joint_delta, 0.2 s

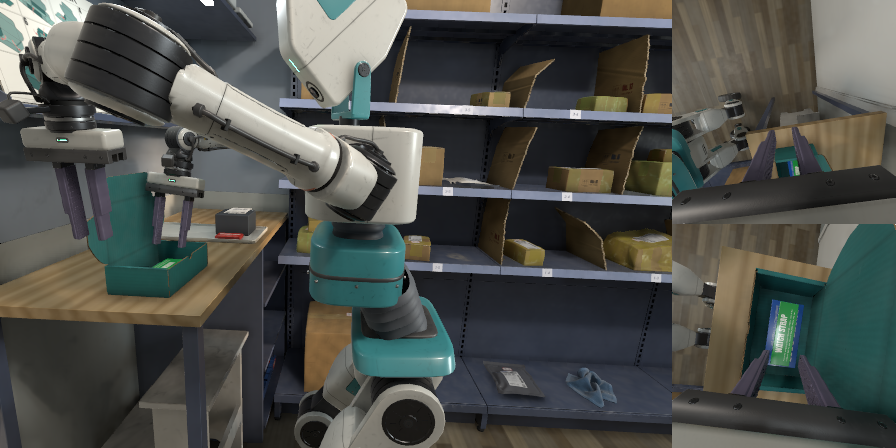R joints 107 31 -104 92 -75 73 -32, 510 -93 83, 9 18 -98, 100 0 9, 53. L joints 119 42 -105 89 116 -91 -45, 486 207 181, 0 -12 -99, 100 0 0, 30. Torso joints 310. Base. Camera 60 782 339, 3 -98 -21, -100 -4 4

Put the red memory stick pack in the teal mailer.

R515547499532510513480526 L500500500501500500501500
